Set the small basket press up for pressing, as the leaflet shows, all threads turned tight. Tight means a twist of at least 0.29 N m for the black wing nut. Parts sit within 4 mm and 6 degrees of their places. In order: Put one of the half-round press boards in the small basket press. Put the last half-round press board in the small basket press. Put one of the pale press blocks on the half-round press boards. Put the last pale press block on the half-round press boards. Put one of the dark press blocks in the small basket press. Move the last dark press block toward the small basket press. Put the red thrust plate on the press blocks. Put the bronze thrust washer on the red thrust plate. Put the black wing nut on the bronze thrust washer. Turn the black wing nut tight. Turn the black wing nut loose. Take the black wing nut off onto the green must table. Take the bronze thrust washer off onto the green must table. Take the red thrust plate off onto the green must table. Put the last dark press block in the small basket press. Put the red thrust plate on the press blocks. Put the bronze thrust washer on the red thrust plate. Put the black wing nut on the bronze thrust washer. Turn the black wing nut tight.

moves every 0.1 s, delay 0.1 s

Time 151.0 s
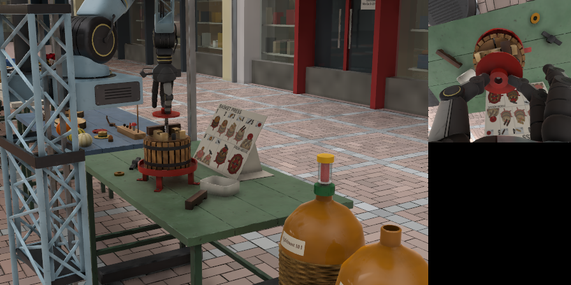C514 R451600825500600500473500596034t500468676i530596676m500525677r470598675e456444749

R500492500
hold
hold
hold
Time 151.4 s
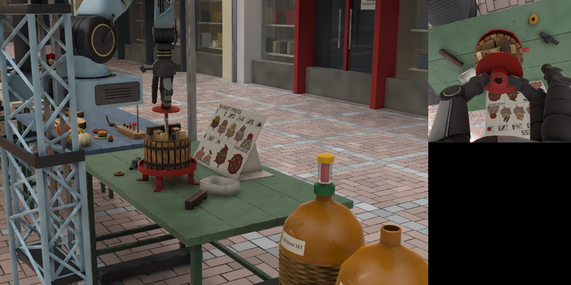C514 R451597825500600500473500596034t500468676i530594677m500525677r470595676e456443748

hold
hold
R501498499
hold
hold
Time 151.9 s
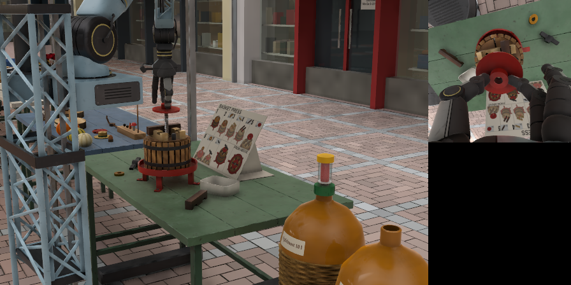C514 R451597825500600500473500596034t500468676i530594677m500525677r470595676e456443748

hold
R500492498
R500487495500498500500
R501484486500494500500
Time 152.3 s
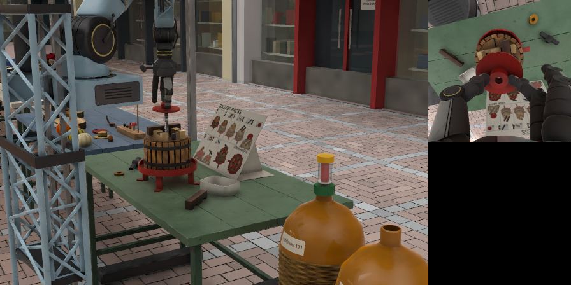C514 R451595825500600500471500596034t500468676i530594677m500526677r470595676e456441747

R502485475500490500500
R503486463500483500500
R503490452499478500500
R503499444499474500500
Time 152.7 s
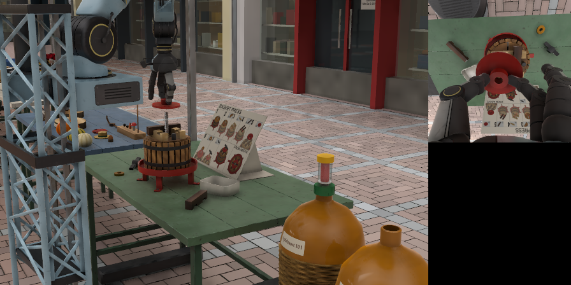C514 R452591809500600500449500586034t500468676i530594677m500526677r470595676e458433736

R503508440500471501500
R502520442500470501500
R502531447499471500500e516506494
R500541455499473500500
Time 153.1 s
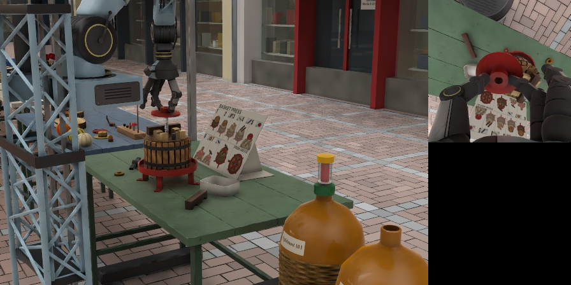C514 R453600785500600501417500556034t500468676i530594677m500526677r470595676e464431727

R499546462499476500500
R498543472499482500500
R498538480499486500500
R499534485500489499500e485521535
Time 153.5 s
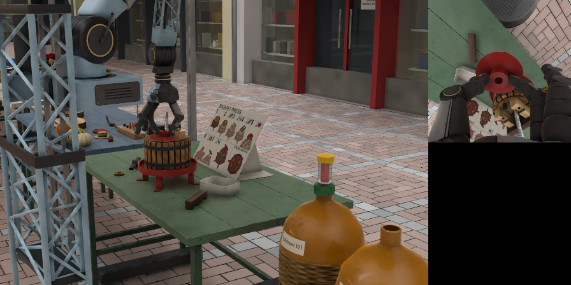C514 R453619772499600500404500529034t500468676i530594677m500526677r470595676e465440739

R499527489500492499500
R498517493500495500500
R499512496500496500500
R500513496500497499500
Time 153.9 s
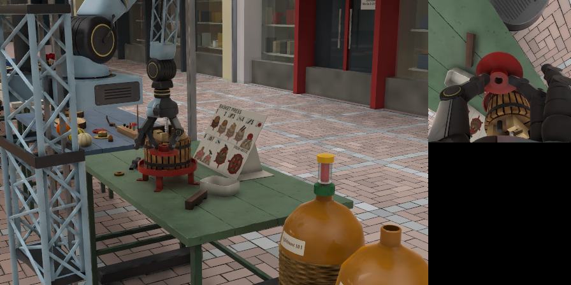C514 R452629769499600500402499520034t500468676i530594677m500526677r470595676e458447751

R499513497500497499500
R497512497500496499500
R500512495499496500500e462515526
R500513496500496500500e469518523
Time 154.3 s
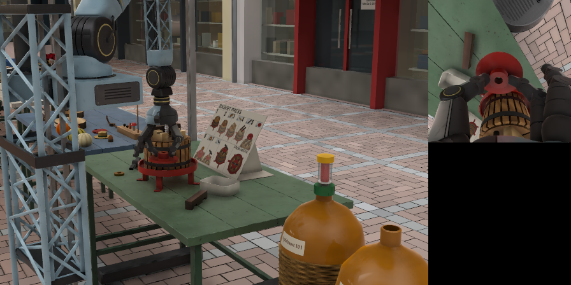C514 R452636767499600500401499514034t500468676i530594677m500526677r470595676e441452764

R499524496500495499500e470530529
R498536496500494499500e472543535
R497544497500493499500e481551534
R498548499500492499500e489554530
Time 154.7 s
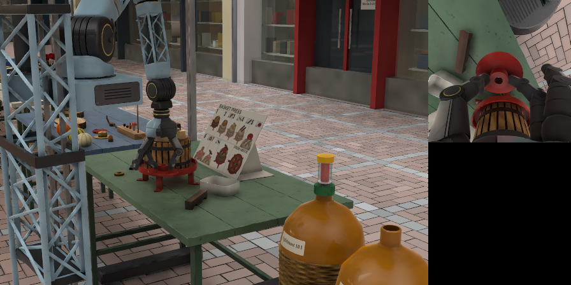C514 R451651766499600500400499506034t500468676i530594677m500526677r470595676e432469777

R498548500500493499500e495554525
R497540501500496500500e497545518
R498529502500498500500e493533513
R499519501e492522509
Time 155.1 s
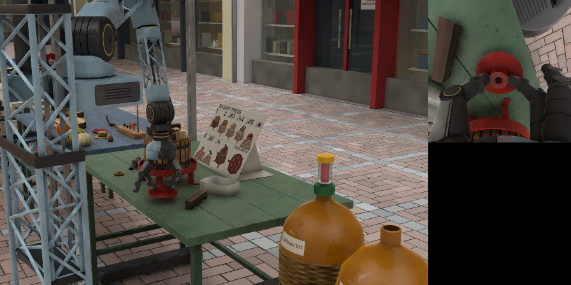C514 R450668767500600499400500499034t500468676i530594677m500526677r470595676e431486785

R499511500e494516505
R500504499e497506502
R500499499e499501500
Re501500499
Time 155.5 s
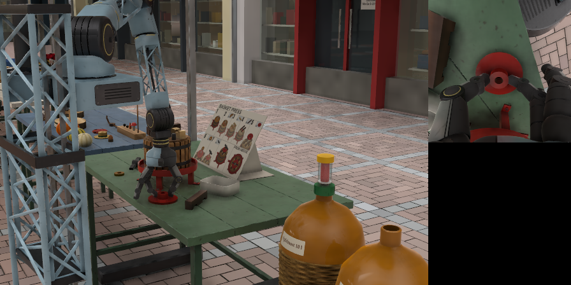C514 R450673767500600499400500499034t500469675i530594677m500526677r470595676e428493788

hold
R500500500t500517495m500474490
Rt500505499m500492498
Rt500499500m500500499
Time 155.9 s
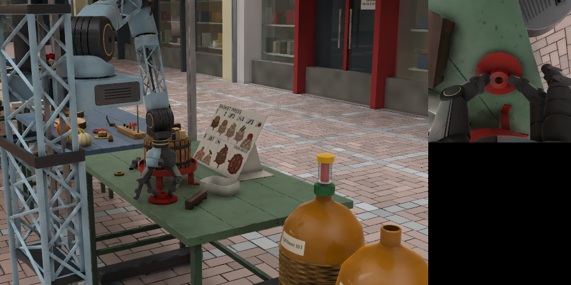C514 R450674767500600499400500499034t500469675i530594677m500526678r470595676e428493788

Rm500500499
Rt500499500
Rt500499500m500499500
Rt500497500m500502500
Rt500492500i500511494m500508500r500511494
